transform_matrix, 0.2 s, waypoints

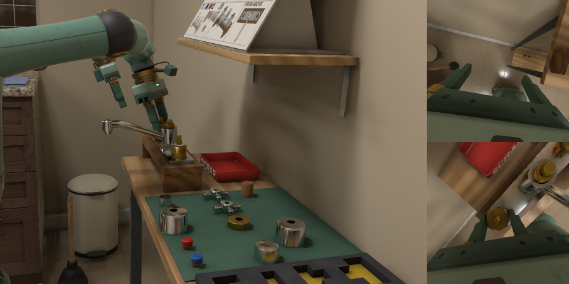R 552 53 95, 28 -19 -94, -57 -82 0, 45. L 474 309 119, 34 0 -94, 0 -100 0, 110. Base. Camera 298 -1183 385, 30 92 -25, 95 -30 4
right matrix: 0.773 -0.571 0.275 0.552 -0.539 -0.821 -0.190 0.053 0.334 -0.002 -0.942 0.095; gripper: 0.045
left matrix: 0.940 -0.004 0.341 0.474 -0.003 -1.000 -0.003 0.309 0.341 0.002 -0.940 0.119; gripper: 0.110
base: 0.000 0.000 0.000

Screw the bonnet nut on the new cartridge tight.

right matrix: 0.479 -0.862 0.165 0.551 -0.811 -0.507 -0.293 0.053 0.336 0.007 -0.942 0.094; gripper: 0.035
left matrix: 0.940 -0.004 0.342 0.473 -0.003 -1.000 -0.004 0.309 0.342 0.002 -0.940 0.120
